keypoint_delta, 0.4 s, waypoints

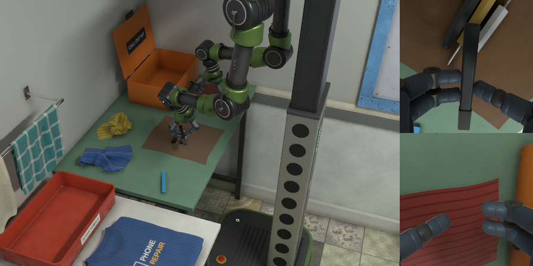R 41 1313 2026, -26 96 9, -90 -27 33, 33, tips 0 -26 129, 12 25 131, -12 25 130. L -64 1342 1745, -9 100 3, 98 8 17, 11, tips 0 15 129, 12 -13 131, -12 -12 130. Base. Camera 1401, 1 60 80, 100 -1 0

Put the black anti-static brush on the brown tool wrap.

R500499501505502497496500500t500500500i500500500m500500500 L489505541492499490512501506t500497499i500502499m500502499 B500500500
